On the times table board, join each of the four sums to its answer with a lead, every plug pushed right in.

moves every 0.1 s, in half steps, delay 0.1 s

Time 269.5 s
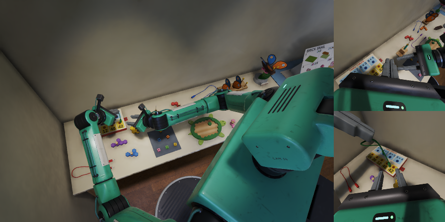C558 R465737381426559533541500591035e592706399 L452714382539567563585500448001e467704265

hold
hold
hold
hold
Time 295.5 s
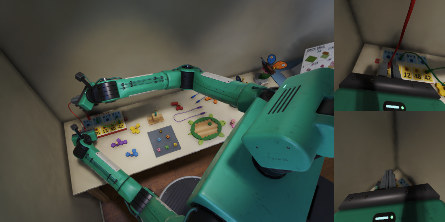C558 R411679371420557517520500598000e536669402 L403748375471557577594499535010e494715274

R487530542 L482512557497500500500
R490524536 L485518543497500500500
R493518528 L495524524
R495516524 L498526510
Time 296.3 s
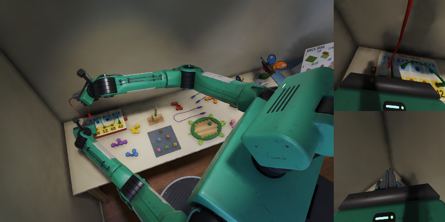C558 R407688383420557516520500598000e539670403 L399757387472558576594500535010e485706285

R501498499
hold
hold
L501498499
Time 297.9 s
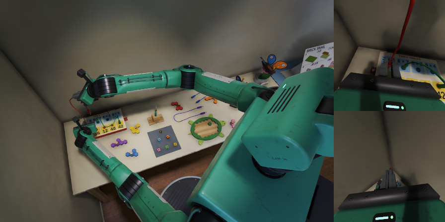C558 R407689383420557517520500598000e539670403 L398757389472559576594500535010e483704286

R501514499 L500506508
R503512497 L503504497
R504512496 L504502496
R503514497 L503504497
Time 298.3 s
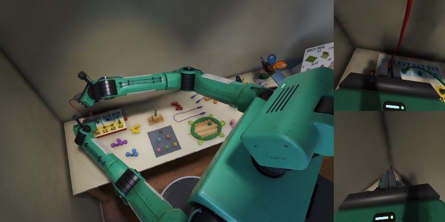C558 R407693383420557516520500598000e539672402 L397759391472559575594499535010e480700289

R501514499 L501508499
R501514499 L501510499
R501512499 L503510497
R501508499
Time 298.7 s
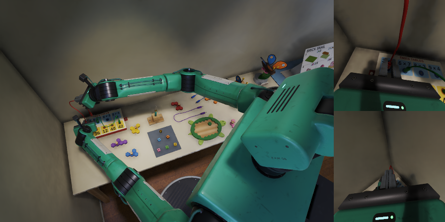C558 R407696383420557516520500598000e540674402 L397761391472559576594499535010e479699290

hold
hold
hold
hold
L506512495501500501500
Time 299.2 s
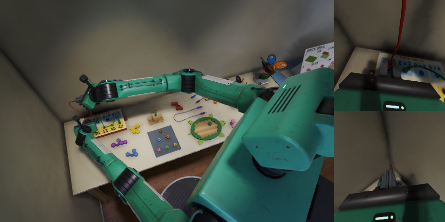C558 R407697383420557516520500598000e540674401 L397761391472559576594499535010e478699290

L507518493503500503500
L509526492
L512528492
L512528492
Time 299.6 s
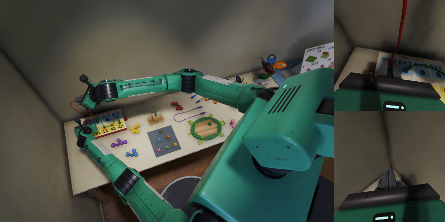C558 R407697383420557516520500598000e540674401 L397762391471557577594501535010e479699290

L512528492
hold
hold
L509512495
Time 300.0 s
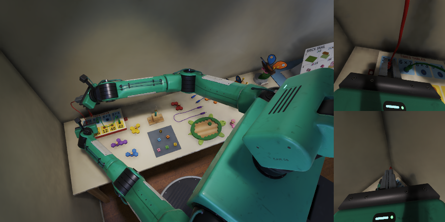C558 R407697383420557516520500598000e540674401 L398763391470556577594501535010e478699290

L506504495496500498514
hold
hold
L504492499
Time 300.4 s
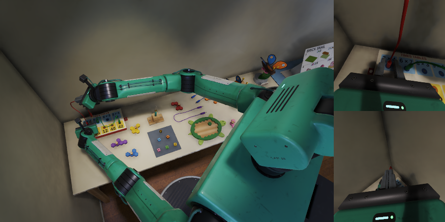C558 R406697384420557516520500598000e540674401 L398765391471558576593501535024e479700290

L504492496
L506488492
L508482482
L513472472
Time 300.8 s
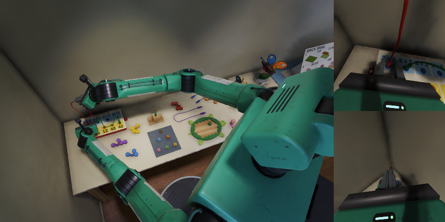C558 R407697383420557516520500598000e540674401 L398763390471558576594501535024e480700289

L516464464
L519456453e535542458
R503500497 L524450440
R506506495 L528444426
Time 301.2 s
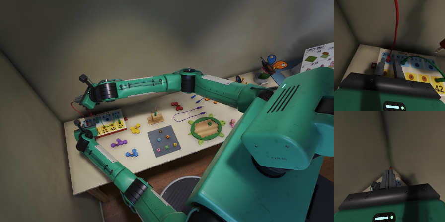C558 R407697383420557516520500598000e540674401 L402756382471558576593501535024e488709282

R509514492 L531438421501502499511
R515524489 L533440427500506500500
R519532488 L537446440500510500500
R523544484 L542454460500518500500
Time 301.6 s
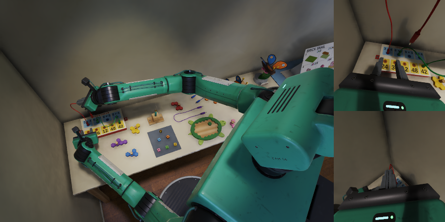C558 R409701382420557516520500598000e541676401 L408744366473558577594501533035e498718271

R526552481 L546464477500526500500
R525548483 L549470491500534497500
R521538484 L550474498500538497500e467498479
R516528488 L541478501500532500500e470496484
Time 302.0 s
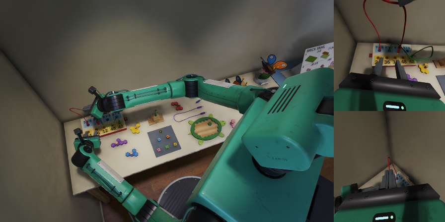C558 R413710379420557516520500598000e545682400 L417737362486558580598500518035e499721264

R513522491 L530486500500524500500
L517492501
hold
R501498499
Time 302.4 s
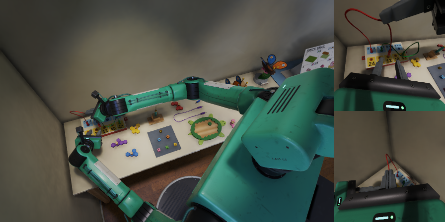C558 R415715377420557516520500598000e547685399 L423734362500559581600500500035e496721261

L501498499
L501498501500500500495
L502504514
L503512530501500499500
L503522545503500500500
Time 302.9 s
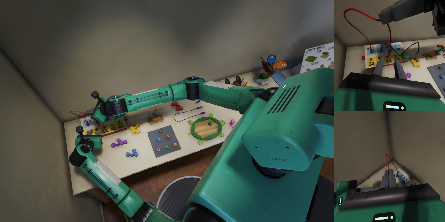C558 R415715377420557516520500598000e547685399 L423734363500559581600500500030e495720262

L503528554503500500500
L502528552503500500500
L502524544
L501518531
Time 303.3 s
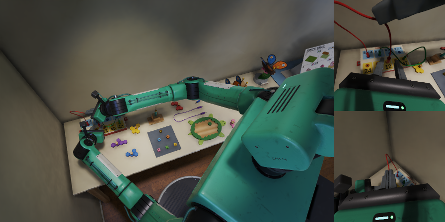C558 R415715377420557516520500598000e547685399 L423741374500557582600499500030e494718269

L502514520
L502506509
L503500503
hold
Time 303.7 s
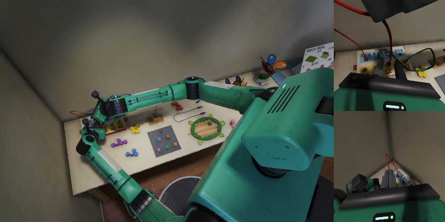C558 R415715377420557516520500598000e547685399 L423744379500557582600499500030e494716273

L501498499500500500470
hold
hold
hold
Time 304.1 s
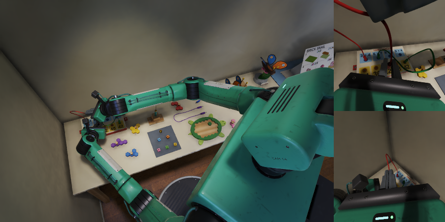C558 R415715377420557516520500598000e547685399 L423744379500557582600499500011e494716273

hold
hold
R501498499500500500522
hold
hold
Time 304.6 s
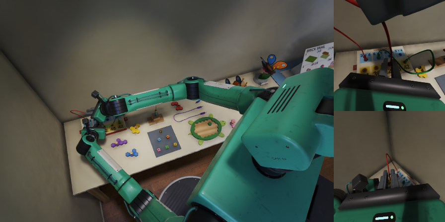C558 R415715377420557516520500598019e547685399 L423744379500557582600499500010e494716273

hold
R510492502
R519482507
R536468510 L504502502
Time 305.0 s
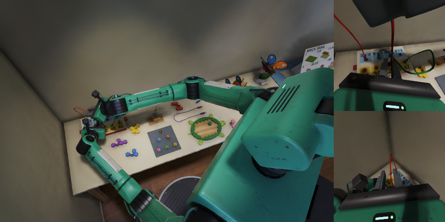C558 R416714378420557516520500598022e548685400 L423744379500557582600499500010e494716273

R556456508 L504512507499500501500
R578450502e553498538 L505526514
R589450495e559502536 L505536517497500500500
R584456489 L505540514497500500500
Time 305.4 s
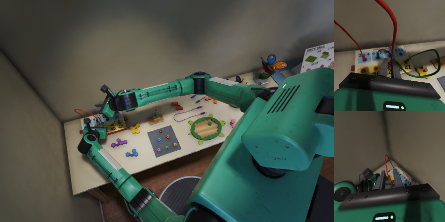C558 R429705379420557516520500598022e556684407 L424748382500558582600500500010e494716274

R566466489 L502534509
R542480489 L501528501
R519490494 L501522499
L501512499
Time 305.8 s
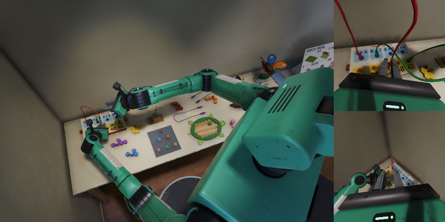C558 R441699377420557516520500598022e565684412 L424756383500558581600500500011e493714276

hold
hold
hold
hold
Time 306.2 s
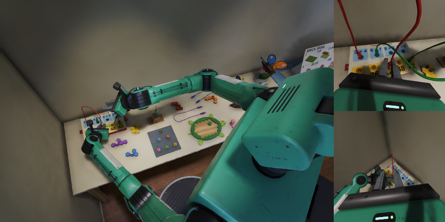C558 R441699377420557516520500598022e565684412 L424757384500558581600500500011e493714276

hold
hold
hold
L498502515496500501500
L496506531494500500500
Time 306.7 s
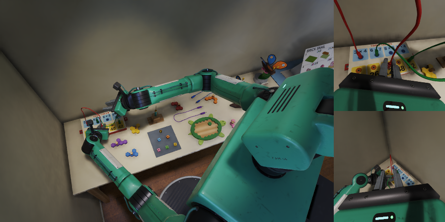C558 R441699377420557516520500598022e565684412 L424757384500558581600500500011e493714276

L497508527
L500512508497500500500
L500510497
L502506496
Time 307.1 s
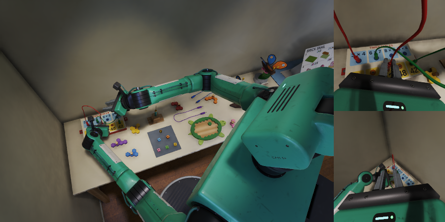C558 R441699378420557516520500598022e565684412 L423759388501561579600499500011e490711280

L502506496
L500510497
L500510497
L500510497
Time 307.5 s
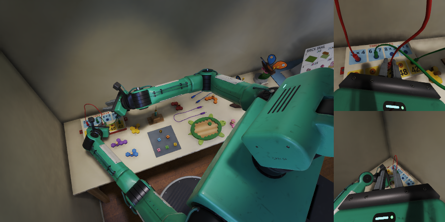C558 R441699377420557516520500598022e565684412 L423761388500561579600499500011e489711281

hold
hold
hold
hold
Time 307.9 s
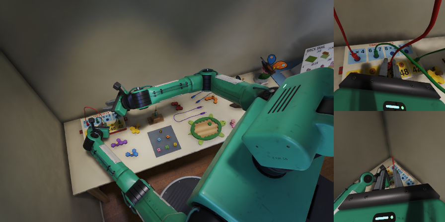C558 R441699377420557516520500598022e565684412 L423763388501561579600499500011e489710281

L502506496501500501500
L503514494
L505522493
L506526492
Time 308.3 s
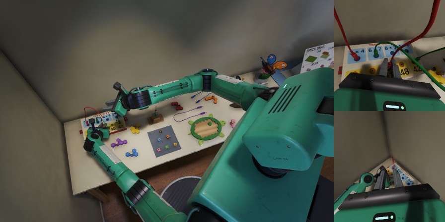C558 R441699377420557516520500598022e565684412 L423763388500560580600500500011e489710281

L506522492499500499500
hold
hold
L505512493
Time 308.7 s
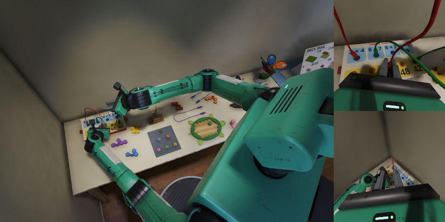C558 R441699377420557516520500598022e565684412 L423764388500559581600500500011e489710281

L503506494496500498513
L503504494
hold
hold
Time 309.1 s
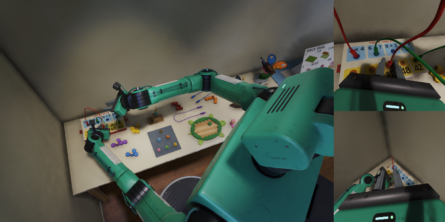C558 R440699377420557516520500598022e565684412 L423765388500560580600500500024e490711281

hold
L502490493
L502482485
L501474472
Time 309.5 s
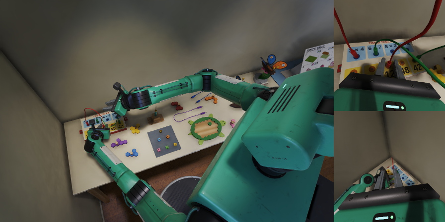C558 R441699377420557516520500598022e565684412 L423764387500560580600500500024e490711280

L500466465
L499454455e505518463
L500444449e506520459
L500432438
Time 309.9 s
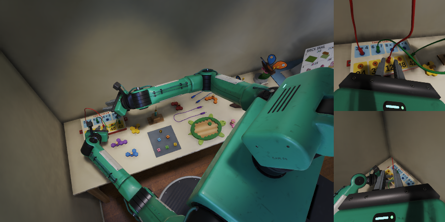C558 R441699377420557516520500598022e565684412 L424756379500560580600500500024e493715274

L502426436501500499521
L500434446
L499450460
L501474480
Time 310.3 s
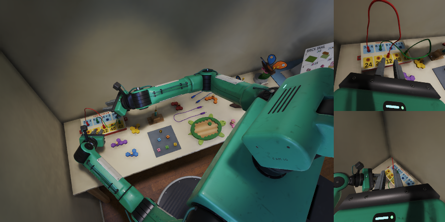C558 R441699377420557516520500598022e565684412 L424743367500560580600500500024e496720265

L500490492
L501498499
hold
hold
hold
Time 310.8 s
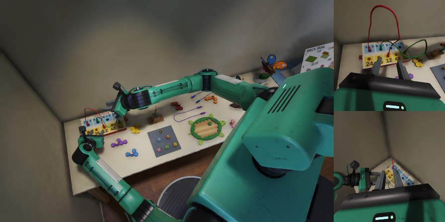C558 R441699377420557516520500598022e565684412 L423741366500560580600499500045e496720264

B498496500
B494485498
B488470496
L510494505499500501500 B483457495
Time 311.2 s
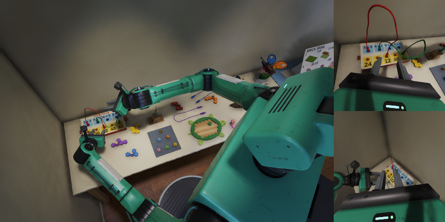C558 R443700379420558517520499598022e568684413 L426741368501560580600499500045e498720265

B481451495
B482453495
B485462495
B490476497
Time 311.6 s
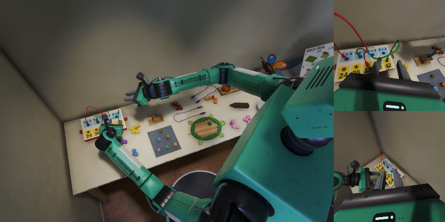C558 R465699394420557518522500598022e587684424 L448740383501560580600500498045e515720277

hold
hold
hold
hold
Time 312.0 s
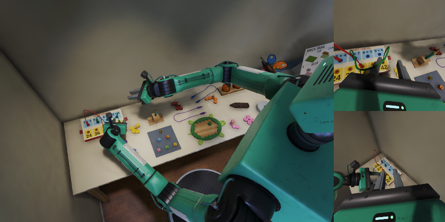C558 R468699395420557518522500598022e592684427 L450741384502560580600499498045e520720280

hold
hold
hold
hold
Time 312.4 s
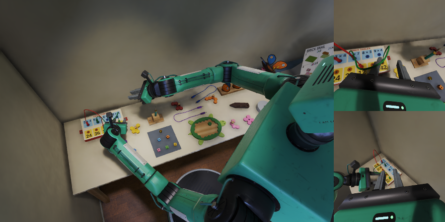C558 R468699395420557518522500598022e593684427 L451741384502560580600500498045e520720281

hold
L500498497
hold
hold
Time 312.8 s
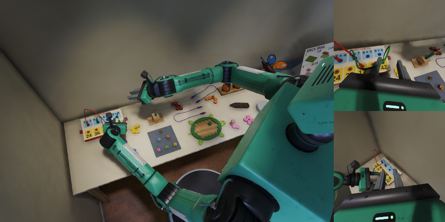C558 R468699395420557518522500598022e593684427 L450741384502560580600499498045e520720280

hold
R513504505500506500500 L495494491500494500490
R525512515499512499500 L484490483500490500500
R543520525496518498500 L473486471501482501500
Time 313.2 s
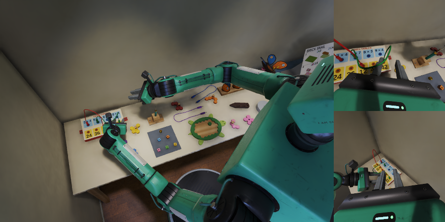C558 R469700396421558520525500597022e593684427 L449740383500560580600499501035e520720280

R554524531496522498500 L463484461501476501500
R568534540496530498500 L452480452500470500500
R579540549496536498500 L444476446500466500500
R586542553494538497500 L441476440501464501500
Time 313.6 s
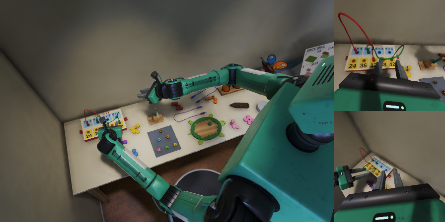C558 R481706404426559532542503591022e602688428 L440737375485560579598500519035e523722278

R586542553494538497500 L441476440501464501500
R588542552494540497500 L446476446501466501500
R588544552494540497500e558522489 L457480455501472501500e503500500
R588544552494538497500e558520489 L467486465500480500500
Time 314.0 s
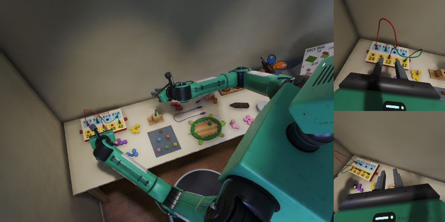C558 R499715415439562549565505575022e615692427 L429732363466559573591500542035e525722277

R588544552494538497500 L477490475500486500500
R589542551494540497500 L488494487
R588542549494540497500 L499496496
R589544551496538496500
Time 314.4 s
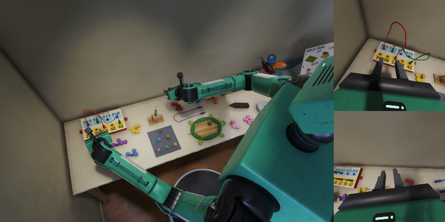C558 R518725426455566561584507554022e628695425 L424731359460559570587500550035e525723277

R589544548496538496500
R589542548494538497500
R589542548494538497500
R589542548494540497500 L500498497500498500500
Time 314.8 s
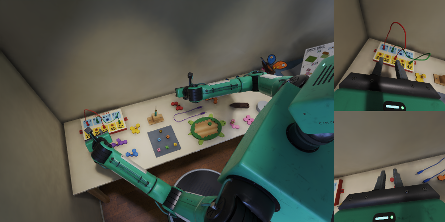C558 R536734437475569568595506529022e639696424 L425731359460559570587500550035e525723277

R591544546494540497500
R591542546494540497500
R589542545494538497500
R589542545494538497500
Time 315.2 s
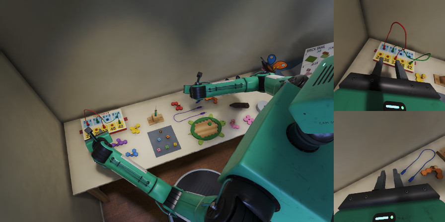C558 R555744447496572569600505501022e648695423 L424731359459559570586500550035e526723277

R588542544494538497500
R589540545494538497500
R587540542494538497500
R577536538494534497500
